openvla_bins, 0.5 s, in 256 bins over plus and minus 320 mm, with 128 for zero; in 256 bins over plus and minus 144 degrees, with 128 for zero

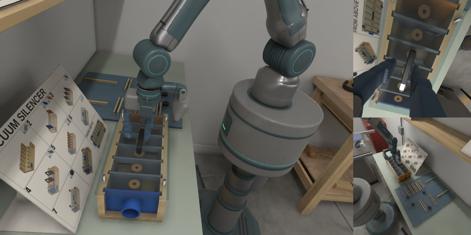R -98 54 710, -15 80 58, 99 11 10, 38. Base. Camera 621, 14 -80 -58

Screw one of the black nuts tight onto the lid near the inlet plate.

136 98 142 126 137 134 124 128 128 128
